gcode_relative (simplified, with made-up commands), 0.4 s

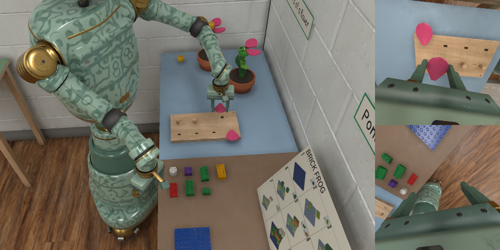R 477 -268 926, -5 0 -100, 0 -100 0, 110. L 452 260 862, 2 0 -100, -88 -47 -2, 50. Base. Camera 949 -703 1896, -40 56 -72, 84 55 -3

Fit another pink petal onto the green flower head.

T2 G91 G1 X-18.9 Y78.5 Z54.0 A-0.3 B0.2 C-9.4 S48.1
